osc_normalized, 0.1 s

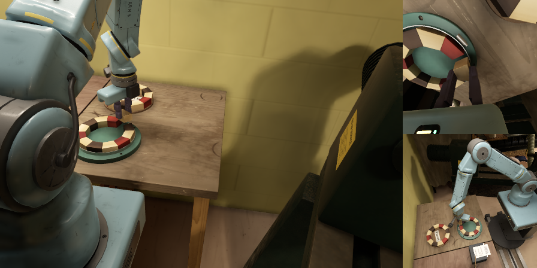R 539 45 67, 1 0 -100, 87 -50 1, 24. Camera -157 -213 513, 81 4 -58, 11 -99 8

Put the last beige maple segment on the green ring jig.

[0.003, 0.000, -0.014, 0.000, 0.000, 0.000, 0.99]
